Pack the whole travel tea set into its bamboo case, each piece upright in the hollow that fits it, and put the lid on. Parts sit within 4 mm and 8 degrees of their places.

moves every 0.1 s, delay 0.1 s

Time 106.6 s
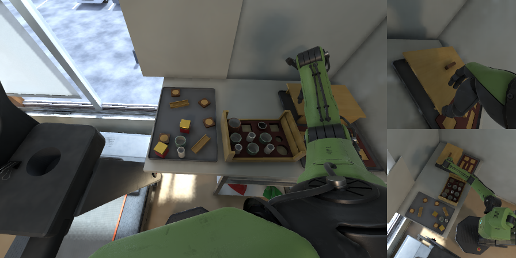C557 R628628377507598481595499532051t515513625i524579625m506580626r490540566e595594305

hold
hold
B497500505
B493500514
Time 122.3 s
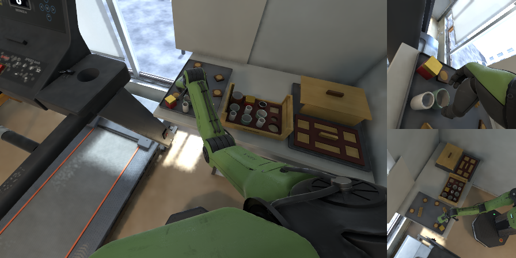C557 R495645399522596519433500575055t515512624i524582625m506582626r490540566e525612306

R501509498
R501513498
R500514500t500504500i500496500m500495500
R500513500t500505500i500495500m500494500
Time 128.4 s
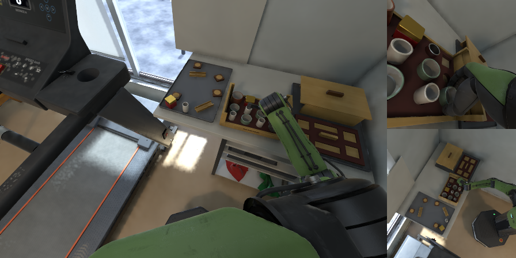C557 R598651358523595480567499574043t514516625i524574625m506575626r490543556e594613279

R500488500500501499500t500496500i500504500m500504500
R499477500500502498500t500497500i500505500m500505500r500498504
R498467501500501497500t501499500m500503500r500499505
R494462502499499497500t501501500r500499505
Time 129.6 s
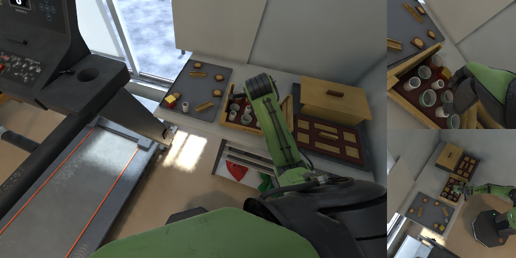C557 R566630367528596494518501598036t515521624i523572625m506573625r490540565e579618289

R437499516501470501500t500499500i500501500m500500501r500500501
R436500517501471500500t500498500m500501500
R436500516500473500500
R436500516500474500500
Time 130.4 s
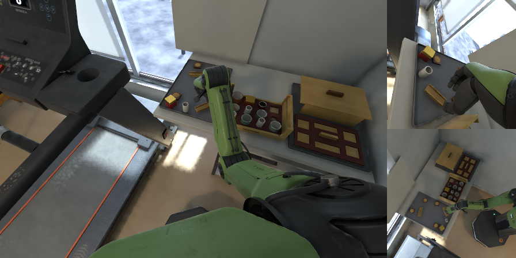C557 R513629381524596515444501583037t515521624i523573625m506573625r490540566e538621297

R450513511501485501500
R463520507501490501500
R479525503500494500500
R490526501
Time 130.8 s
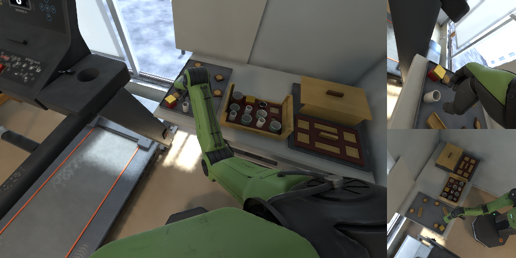C557 R495635386520596521429500571037t515521624i523573625m506573625r490540566e525618298

R497518500500499500500
R499507499
hold
hold
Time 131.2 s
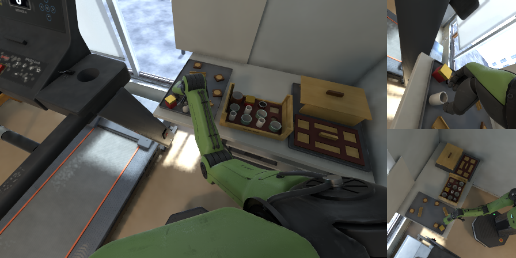C557 R493641386520596521428500569037t515521624i523573625m506573625r490540566e524619296

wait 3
R500504500
R500509499
R501513499
R501514500t500504500i500497500m500496500
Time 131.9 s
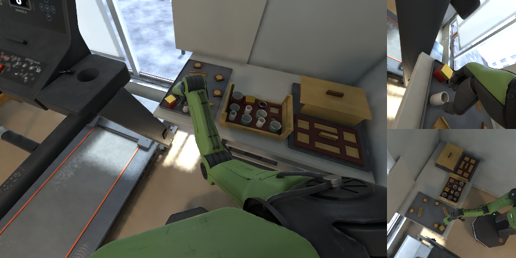C557 R493643386520596521428500569037t515521624i523573625m506573625r490540566e524619296

R500513500t500505500i500496500m500495500
R500511500m500495500
R500506500t500504500i500496500m500495500
R500503500t500504500i500496500m500495500
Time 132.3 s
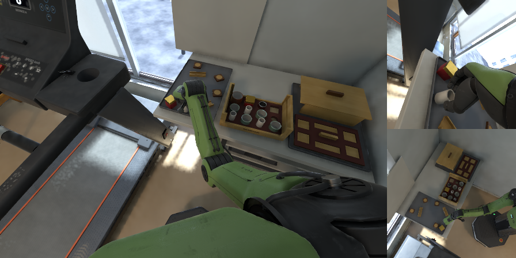C557 R493648386521596521428500570028t515525624i523569625m506568625r490540566e524620294

Rt500499500i500496500m499500500
Ri500496500m500501500
Rt500506499i500499500m500497499r500500499
Rt501512497i500499499m500494498r500500497
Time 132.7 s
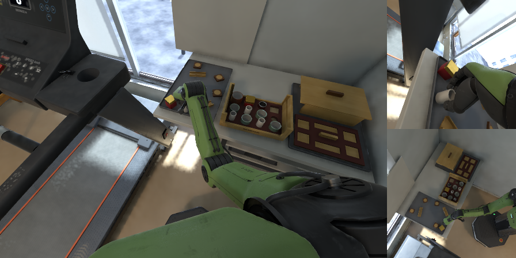C557 R493649386521596521428500570026t515525624i524565625m506566625r490540566e525620294

Rt501508499m500496499
Rt501508498i499498499r500500497
R500493500t501509498i499496499m500495498r500500497
R500482500m500494498r500500497
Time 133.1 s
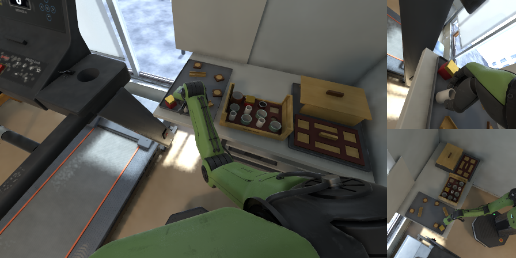C557 R493649386521596521428500570023t515528624i523567625m506566625r490540562e525620294

R500467500t500509498r500500497
R500453500500500501500r500501497
R502449500500501501500
R505453500501503502500
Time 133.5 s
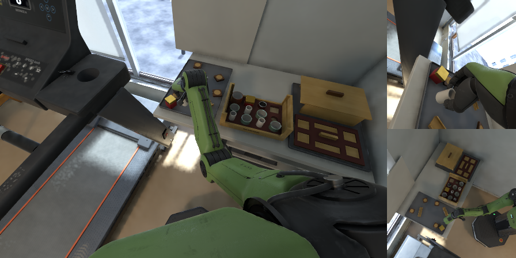C557 R493633386520596521428499570023t516528624i523566625m506565625r490541558e523618297

R515464499501506501500r500501498
R529476497500509500500
R544487496499513499500
R556496494498517499500
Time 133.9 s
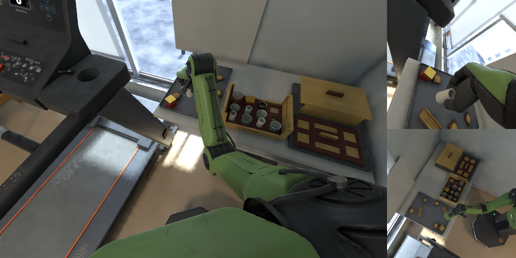C557 R502620385520596520435498576023t516528624i523566625m506565625r490542556e526615302

R563501493498521499500
R565504492499523499500
R566505492499524499500t500511497i500496499r500501499
R566506492499525499500t500512497i500495499m500493498
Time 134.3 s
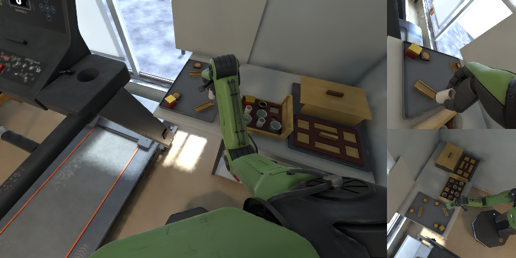C557 R528621381526596511462500592023t516528624i523566625m506565625r490542556e542618302

R566505492500527499500t500513497
R566505492500528500500i499494499m499492497
R566504492500529500500
R565505491499530499500
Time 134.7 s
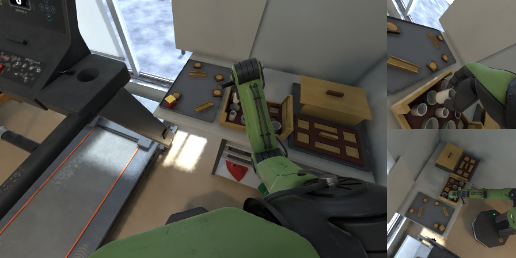C557 R552623379528596501495500600022t515528624i524566625m506565626r490543555e564618299

R565505491499531499500
R564505491500531499500
R563506491501530498500
R561510490501528497500
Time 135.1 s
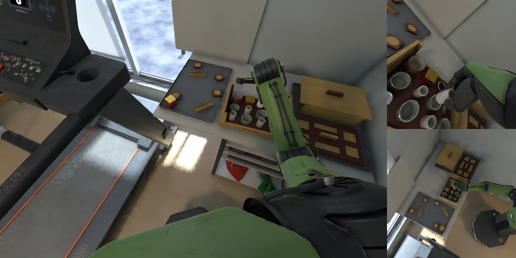C557 R582625375526596487544501590022t515528624i524565625m506565625r490543555e581612297

R552517491500523498500
R538524494500516498500
R522529496500508500500
R509531497
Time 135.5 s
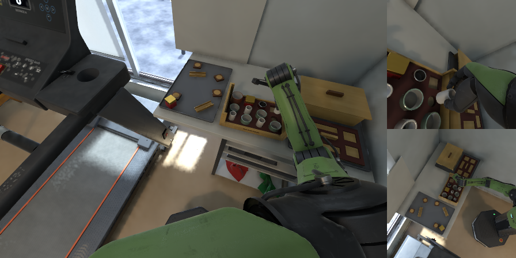C557 R601634372523595479568500573022t515528624i524565625m506565625r490543555e591608295

R502524498501500501500t500509498i499497499m501495498
R500512499
hold
hold
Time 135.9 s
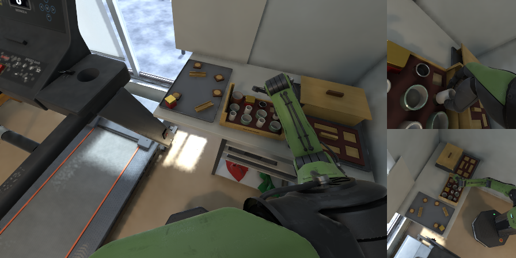C557 R602642371522596480569500573023t515528624i524566625m506565625r490543555e591609291

hold
R498502499501504501500
R498504498502506502500
R498504499502505502500
R499504499501501501500
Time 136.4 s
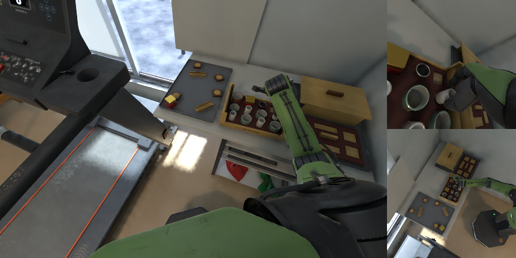C557 R602643371519596480572500570023t515528624i524566625m507565625r490543555e591610291

R501505500500500500500
R503506500
R501507500500499500500
R499508499500498500500
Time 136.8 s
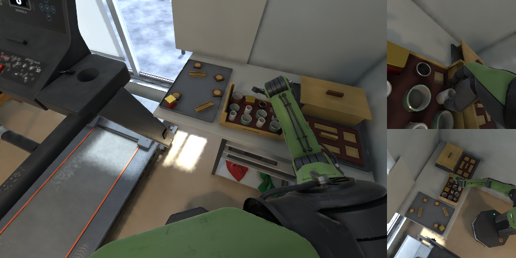C557 R602645371518596481573500569023t515528624i524566625m507565625r490543555e591610291

R500508499t500511497
Rt500512497i499496499m500494499
Rt500514496i499494499m499494498
hold
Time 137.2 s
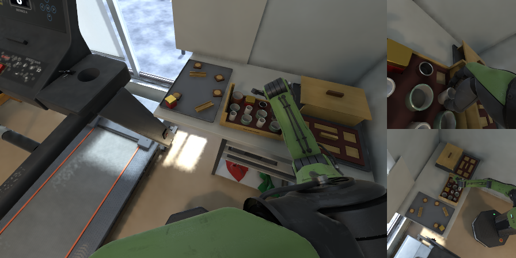C557 R602646371519597482571499570022t515528624i523566625m507564625r490543555e591611290

R501502499
R500494499
R500487500500500499500
R500488501t500511497i499495498m501495498
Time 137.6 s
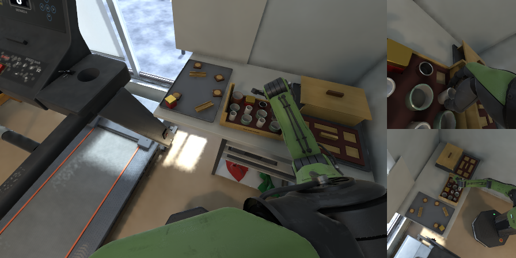C557 R602645371519596481571500570022t515528624i523566625m506564625r490543555e591611290

R499494500t501509498i499496499m501496499
R499498500
hold
hold
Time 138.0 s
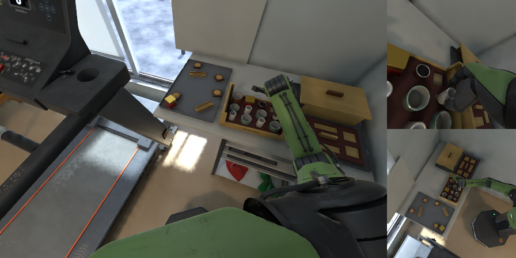C557 R601642371519596482571499570023t515528624i523567625m507565625r490543555e591610291

hold
R501500499503508502500
R501501498505515504500
R502502498506518505500
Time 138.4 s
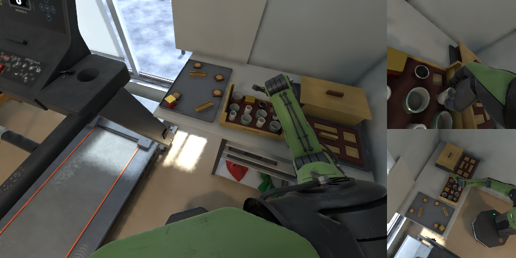C557 R602642371516597483576499565023t515528624i523567625m507565625r490543555e591610291

R501502498506518504500
R501501498507518504500
R501501498506517503500
R501503498504510502500
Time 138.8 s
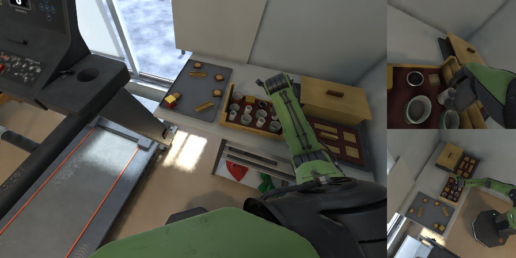C557 R602643370506599489590499543023t515528624i523567625m507565625r490543555e590610292

R500505499
R502507499
R503508500t501510497i500495498m499495498
R502510500t501512497i499494498m499494498
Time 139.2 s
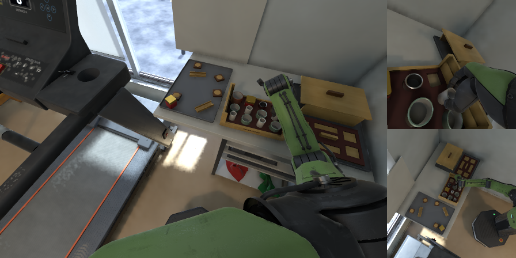C557 R602644370505600492593499538023t515528624i523566625m507564625r490543555e590610292

R501513500499498501500t501514496i499494498
R500513501
R500512501
Rt501513497
